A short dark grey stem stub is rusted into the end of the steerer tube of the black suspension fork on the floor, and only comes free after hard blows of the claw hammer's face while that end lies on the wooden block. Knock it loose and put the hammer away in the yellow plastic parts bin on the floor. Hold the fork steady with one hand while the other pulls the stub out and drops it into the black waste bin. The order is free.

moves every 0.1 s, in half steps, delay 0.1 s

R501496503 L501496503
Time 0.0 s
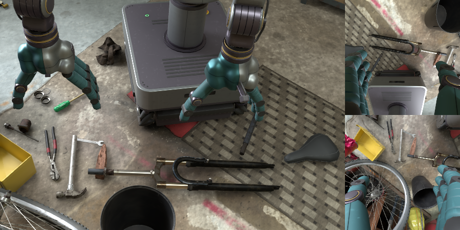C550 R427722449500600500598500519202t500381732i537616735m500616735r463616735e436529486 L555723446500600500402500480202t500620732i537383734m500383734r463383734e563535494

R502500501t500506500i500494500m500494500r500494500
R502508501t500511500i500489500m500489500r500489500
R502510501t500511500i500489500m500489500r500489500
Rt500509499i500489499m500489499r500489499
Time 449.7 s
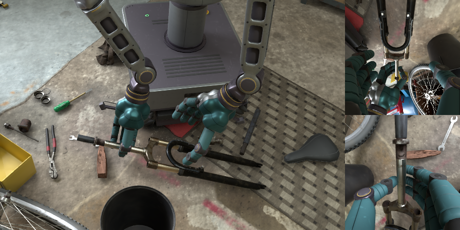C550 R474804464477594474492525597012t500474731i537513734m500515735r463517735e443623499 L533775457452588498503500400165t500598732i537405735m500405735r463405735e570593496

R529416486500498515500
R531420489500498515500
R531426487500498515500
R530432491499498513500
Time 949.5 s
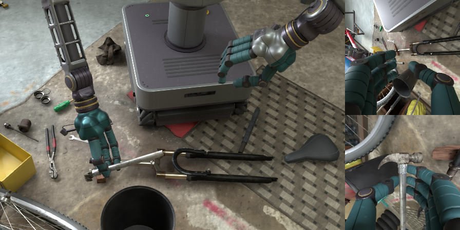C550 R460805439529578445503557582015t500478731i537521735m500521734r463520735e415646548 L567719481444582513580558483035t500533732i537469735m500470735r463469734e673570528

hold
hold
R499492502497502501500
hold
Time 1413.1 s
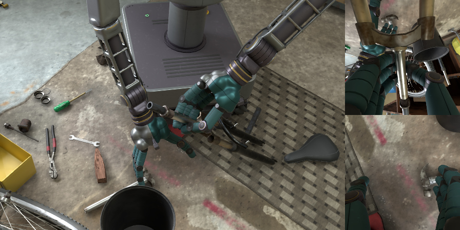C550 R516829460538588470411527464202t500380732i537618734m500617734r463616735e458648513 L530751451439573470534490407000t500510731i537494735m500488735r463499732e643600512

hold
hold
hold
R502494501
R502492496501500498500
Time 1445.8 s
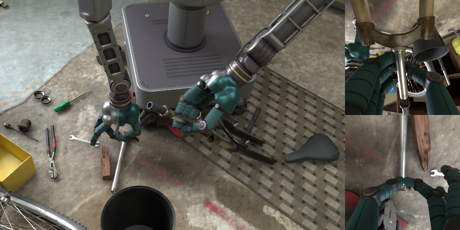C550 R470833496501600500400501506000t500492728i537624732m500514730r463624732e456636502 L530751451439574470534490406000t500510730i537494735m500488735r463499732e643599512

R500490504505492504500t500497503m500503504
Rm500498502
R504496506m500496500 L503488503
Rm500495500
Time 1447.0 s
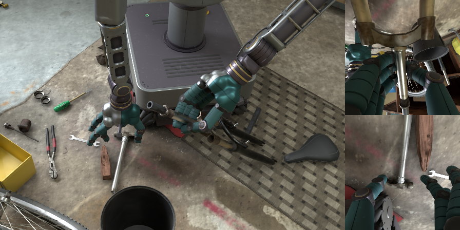C550 R470832495499600504400499499135t500420743i537631729m500584743r463634727e468633496 L530751451439573470534490407000t500510730i537494735m500488735r463499732e644600512

Rt500481493m500518494 Lt500485492m500512495
hold
Rt500489496
R500496500498500499500t500502498i500495500m500497499r500495500
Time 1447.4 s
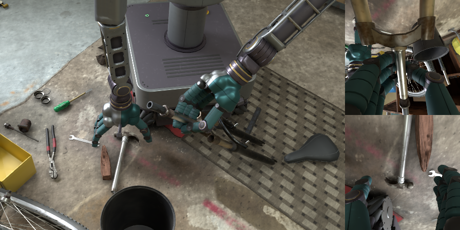C550 R470832495499600504400499499201t500385734i537616735m500614735r463617735e468633496 L530751451439573470534490407000t500510730i537494735m500488735r463499732e644600512

R500496500498502499500t500510499i500490500m500490500r500489500
R500496500498504499500t500512500i500488500m500488500r500489500
R501494498497506497500t500510500i500489500m500489500r500489500 Lt500484492m500513495
R500496496497506497500t500507500i500489500m500489500r500489500
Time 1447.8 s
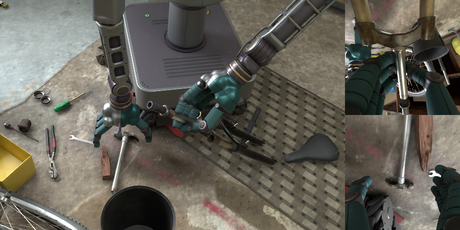C550 R470832495500600504400500501187t500391732i537607735m500606735r463607735e466633497 L530751451439573470534490407000t500510730i537494735m500488735r463499732e644600512

R500496496497506497500t500506500i500489500m500489500r500489500
R503496497497506497500t500506499i500489499m500489499r500489499
R499496497496506498500t500507500i500489500m500489500r500489500
R498496499496506498500t500508500i500489500m500488500r500489500
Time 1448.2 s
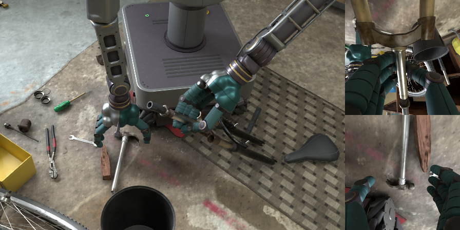C550 R470831494502600502400501505166t500398733i537593735m500593735r463593735e461634498 L530751451439573470534490407000t500510730i537494735m500488735r463499732e644600512

R501496498497504497500t500509499i500488500m500487500r500488500
R499496497497504497500t500509499i500488500m500488500r500488500
Rt500509499i500488500m500488500r500488500
R500496500498502499500t500510500i500488500m500488500r500488500
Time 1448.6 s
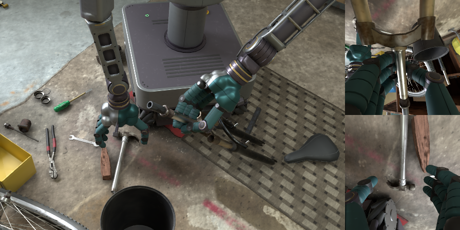C550 R470832493503600500400503508141t500408732i537579735m500578734r463579735e456634500 L530751451439573470534490407000t500510730i537494735m500488735r463499732e644600512

R500496500498502499500t500510500i500488500m500488500r500488500
Rt500511500i500488500m500488500r500488500
Rt500512500i500488500m500488500r500488500
Rt500512500i500488500m500488500r500488500
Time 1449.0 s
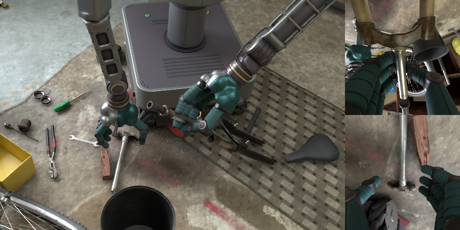C550 R470832493504600500400504509117t500419732i537565735m500564735r463565735e454634501 L530751451439573470534490407000t500510730i537494735m500488735r463499732e644600512

Rt500511500i500488500m500488500r500488500
Rt500512500i500488500m500488500r500488500
Rt500512500i500488500m500488500r500488500
Rt500512500i500488500m500488500r500488500
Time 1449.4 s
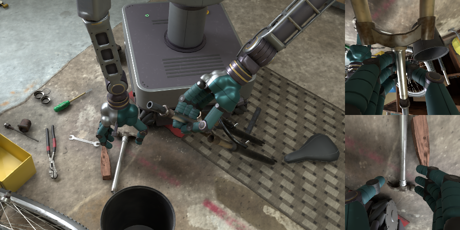C550 R470832493504600499400504509090t500432732i537550735m500550735r463551735e454634502 L530751451439573470534490407000t500510730i537494735m500488735r463499732e644600512

Rt500512500i500488500m500488500r500488500
Rt500512500i500489500m500490500r500488500
Rt500512500i500495500m500495500r500495500
Rt500512500i500496500m500496500r500495500
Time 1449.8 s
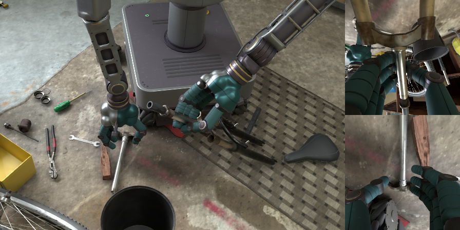C550 R470832493504600499401504509062t500445732i537536735m500536735r463537735e454634502 L530751451439573470534490407000t500510730i537494735m500488735r463499732e644600512

Rt500512500i500498500m500498500
Rt500512500
Rt500501500i500498500m500499500r500498500
Rt500505498i500496499m500496499r500496499
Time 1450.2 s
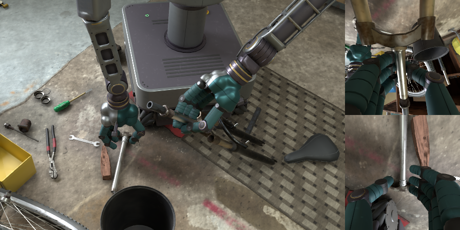C550 R470832493504600499401504509045t500459732i537532735m500532735r463532735e454634502 L530751451439573470534490407000t500510730i537494735m500488735r463499732e644600512

Rt500504500i500499500m500500501r500501500
Rt500504500i500499500m500499500r500499500
Rt500508498i500497499m500497499r500497499
Rt500502500i500501500m500501499r500501500
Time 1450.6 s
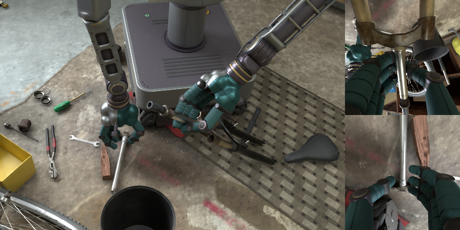C550 R470832493504600499400504509039t500464731i537530734m500531735r463531734e454634502 L530751451439573470534490407000t500510730i537494735m500488735r463499732e644600512

Rm500502500
Ri500503501
Rt500499501e501502503
Re493504508
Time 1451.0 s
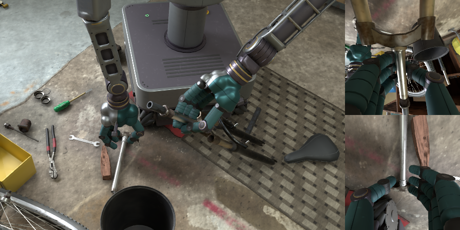C550 R470832493504600499400504509038t500466731i537531734m500532734r463531734e454634502 L530751451439573470534490407000t500510730i537494735m500488735r463499732e644600512

Re485506511
Re479508515
Re475508520
R500494500e470510525
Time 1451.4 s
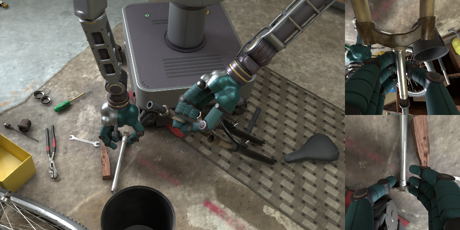C550 R470832493503600500400503509038t500465732i537532735m500532734r463531734e450635504 L530751451439573470534490407000t500510730i537494735m500488735r463499732e644600512

Re467512528
R500496500e465516533
R500502500t500503500i500498500m500498500r500498500e471520534 Lr500506497
R501516498m500499500r500499500e500528526
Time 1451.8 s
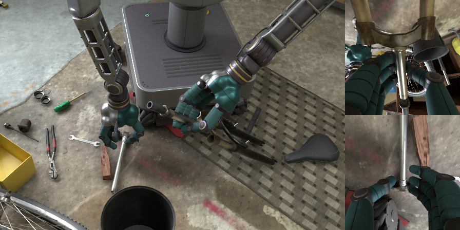C550 R470832493503600500400503509038t500465732i537532735m500532734r463531734e443637509 L530751451439573470534490407000t500510730i537494735m500488735r463499732e644600513

R500532496t500502500m500498500e531536519
R499540493t500503499i500498499r500499500e540544523
R499538491t500500501i500499500e535546530
R499530493t500500501
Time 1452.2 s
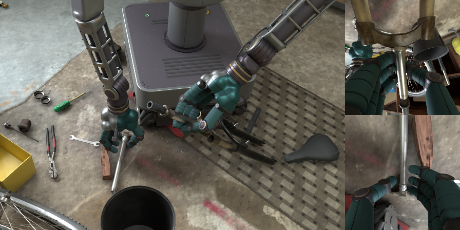C550 R470839492504600500401504509034t500468731i537529734m500530734r463530734e446643513 L530751451439573470534490407000t500510730i537494735m500488735r463499732e644600512

R498522495t500499500i500501500
hold
R501502498
hold
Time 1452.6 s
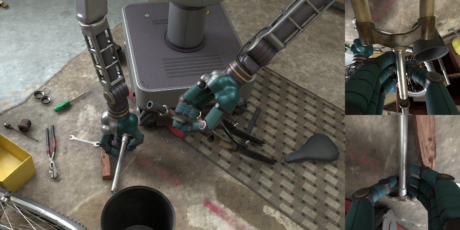C550 R470843491504600500401504509034t500468732i537530734m500530734r463530734e449649518 L530751451439573470534490407000t500510730i537494735m500488735r463499732e644600512

Rt500503500i500497500m500497500r500498500
Rt500504500i500496500m500496500r500496500
Ri500496500m500496500
Rt500504500i500496500m500496500r500496500
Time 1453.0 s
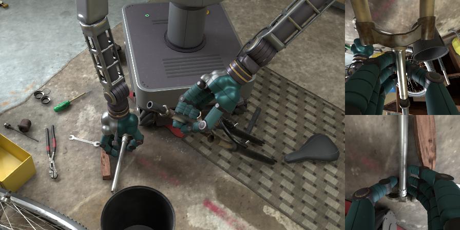C550 R470843491504600499401504509029t500470732i537527734m500527734r463527734e450649518 L530751451439573470534490407000t500510730i537494735m500488735r463499732e644600512

Rt500504500i500496500m500496500r500496500
Rt500504500i500496500m500496500r500496500
Rt500504500i500496500m500496500r500496500
Rt500503499i500499500m500499500r500499500
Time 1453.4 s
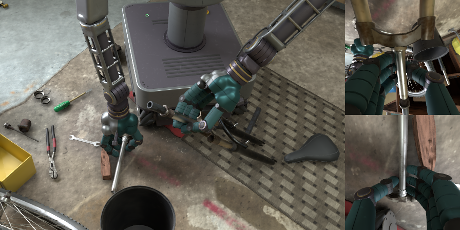C550 R470843491504600499400504509021t500474731i537523734m500523734r463523734e450649518 L530751451439573470534490407000t500510730i537494735m500488735r463499732e644600512

Rt500507498i500497499m500497499r500498499
Rt500507497i500497498m500497498r500498498
Rt500508497i500495498m500495498r500495498
Rt500506498
Rt500507498i500495499m500494499
Ri500494499
hold
Ri500495498m500495498r500496499
R502494501500498500500
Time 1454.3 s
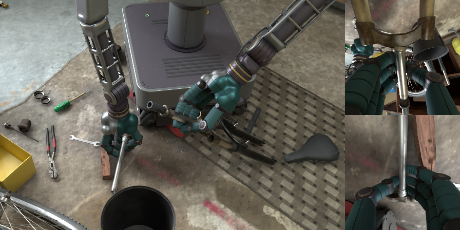C550 R470843491504600499401504509016t500477731i537522734m500521734r463521733e450649518 L530751451439573470534490407000t500510730i537494735m500488735r463499732e644600512

R504494502500494500500
R504494500500486500500
R507496499500478500500
R509494495500472500500
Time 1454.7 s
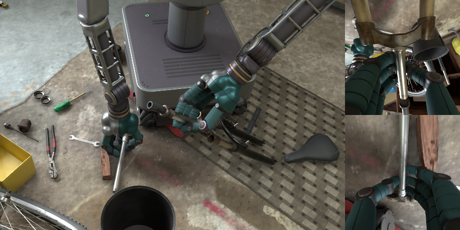C550 R471843491504600500400504503016t500477731i537522734m500521734r463520733e450649518 L530751451439573470534490407000t500510730i537494735m500488735r463499732e644600512

R511492494500468500500t500507498m500496499r500499500
R511492494500464500500
R510492496500462500500
R510490496497462501500i500493498r500498500
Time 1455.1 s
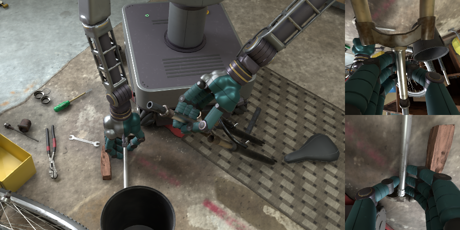C550 R473843489503600501402504480016t500476732i537523734m500521734r463519733e452650517 L530751451439573470534490407000t500510730i537494735m500488735r463499732e644600512

R510490496497462501500
R510490496500464500500
R510492497500464500500t500506498 Li500508497
R510492497500464500500m500498500
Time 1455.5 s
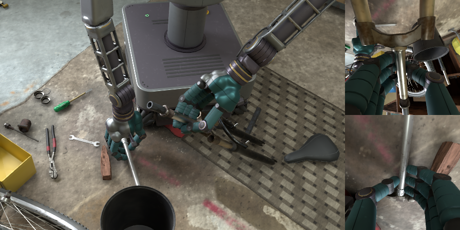C550 R475842488503600502410503456015t500477732i537523735m500520734r463517733e454649516 L530751451439573470534490407000t500510730i537494735m500488735r463499732e644600512

R509492499499462502500t500505498i500493498m500499500r500501500
R507492499499464502500i500494499
R506492500498464499500t500504499i500495499
R506494500498464499500t500503499
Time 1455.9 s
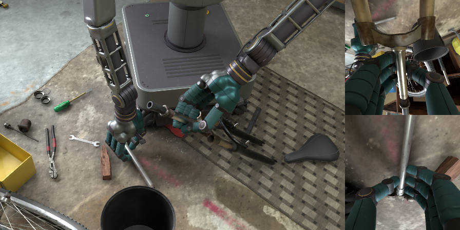C550 R476842488502600502425502434014t500477731i537523735m500519734r463518733e455648514 L530751451439573470534490407000t500510730i537494735m500488735r463499732e644600512

R506494502499462502500i500495498
R507496503499462502500t500503499
R507496505499462502500r500501501
R507496505498462499500
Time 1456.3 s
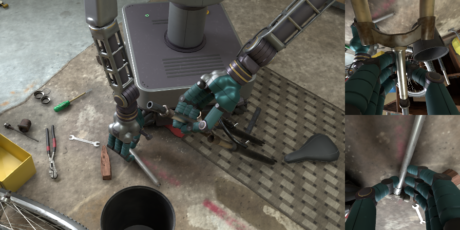C550 R477841488501600501444502417015t500475732i537526736m500519734r463518733e457648513 L530751451439573470534490407000t500510730i537494735m500488735r463499732e644600512

R504498506500462500500
R500498504499462502500
R501500507499462502500
R501500509497462501500
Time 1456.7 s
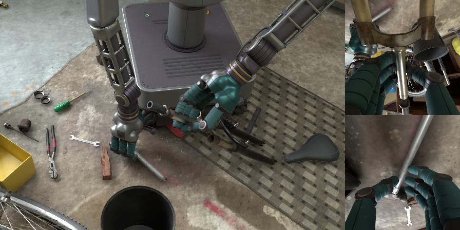C550 R478841489501600501466501406017t500474732i537527736m500519734r463519734e458647512 L530751451439573470534490407000t500510730i537494735m500488735r463499732e644600512

R501502509497460501500
R500502511499460502500
R498504510499462502500t500507498i500490498
R497506512499464502500
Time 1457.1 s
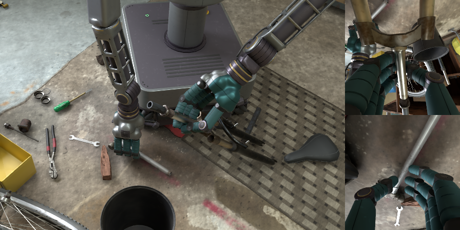C550 R478841490501600500490500400018t500473733i537530736m500519734r463519734e459646510 L530751451439573470534490407000t500510730i537494735m500488735r463499732e644600512

R498506510498464504500
R499508513498466504500
R499508513498468504500
R498508510499476502500
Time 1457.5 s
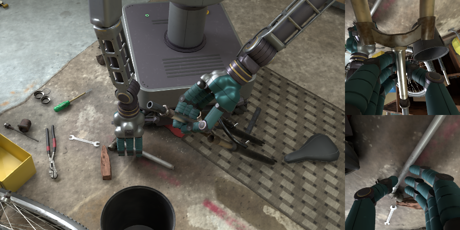C550 R478841491501600499510499400019t500472733i537532737m500519734r463519734e460645509 L530751451439573470534490407000t500510730i537494735m500488735r463499732e644600512

hold
hold
Ri500487497
R498502506t500504499i500494499
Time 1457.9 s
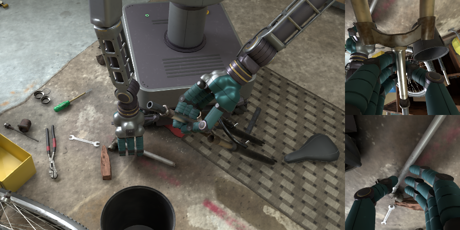C550 R478841491502600499514499401019t500472733i537532737m500519734r463519734e461645508 L530751451439573470534490407000t500510730i537494735m500488735r463499732e644600512

R498492506t500499500i500500501
R498478504i500501500m500501500r500501500
R498462504t500498500i500502500m500502500r500502500
R501442503499496502500t500497500i500503499m500505500r500505500
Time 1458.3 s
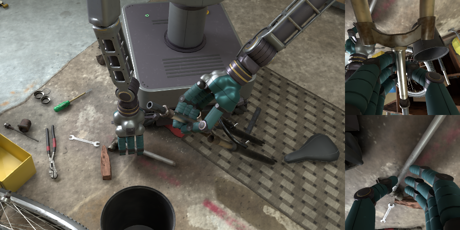C550 R478838491501600499517499401020t500471733i537533737m500519734r463520734e459643507 L530751451439573470534491407000t500510730i537494735m500488735r463499732e644600512

R501428503t500492499i500505498m500512500r500512500
R501430503t500488499i500508498m500517500r500516500
R500444504t500491499i500505498e466458482
R502468505i500501499r500508500e487478488
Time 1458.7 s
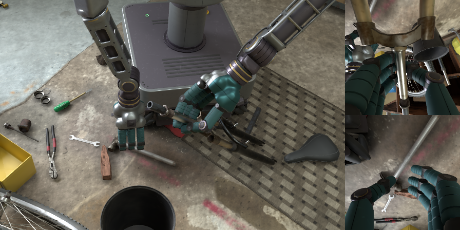C550 R478826491499600498519498402041t500463732i537539735m500533734r463532734e448633503 L530751451439573470534491407000t500510730i537494735m500488735r463499732e644600512

R500486504t500498500e501492492
Re512498492
hold
Ri500499500
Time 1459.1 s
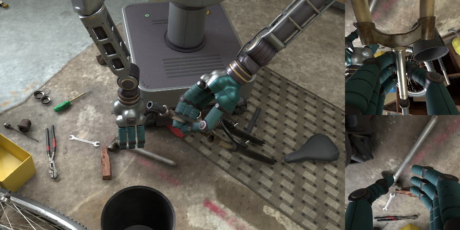C550 R478824491500600499518499402050t500460732i537539735m500538734r463538734e445631503 L530751451439573470534490407000t500510730i537494735m500488735r463499732e644600512

Rt500496502i500506502m500504502r500507502
Rt500483505i500527505m500523506r500528505
Rt500450507i500576500m500551506r500576501
Rt500431501i500598485m500560501r500598485
